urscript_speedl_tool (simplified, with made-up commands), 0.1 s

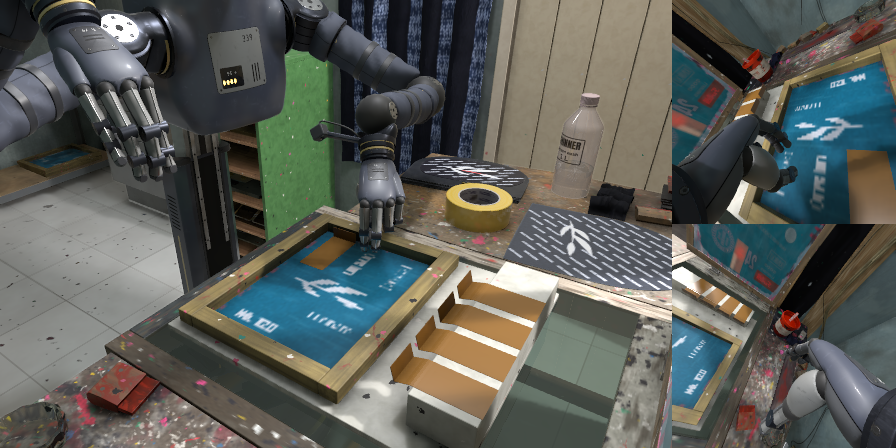R -225 201 541, 0 100 0, 72 0 -69, 96, tips 15 -12 123, 21 106 124, 4 106 125, -13 107 122, -28 104 102. L 52 453 769, -1 100 -9, 0 9 100, 28, tips 15 -26 124, 24 -69 125, 7 -69 125, -10 -40 66, -21 -39 59. Base. Camera 538, -1 48 88, 100 1 0

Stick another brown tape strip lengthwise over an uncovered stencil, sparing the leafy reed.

right: speedl(in_tool([0.000, 0.000, 0.000, 0.00, 0.00, 0.00]), a=5)
right: rq_move(0)
right: set_thumb([0.000, 0.000, 0.000])
right: set_index([0.000, 0.000, 0.000])
right: set_middle([0.000, 0.000, 0.000])
right: set_ring([0.000, 0.000, 0.000])
right: set_little([0.000, 0.000, 0.000])
left: speedl(in_tool([-0.090, -0.098, -0.015, 0.15, -0.09, -0.73]), a=5)
left: rq_move(180)
left: set_thumb([0.000, 0.000, 0.000])
left: set_index([0.000, 0.000, 0.000])
left: set_middle([0.000, 0.000, 0.000])
left: set_ring([0.000, 0.000, 0.000])
left: set_little([0.000, 0.000, 0.000])
set_base([0.000, 0.000, 0.00])
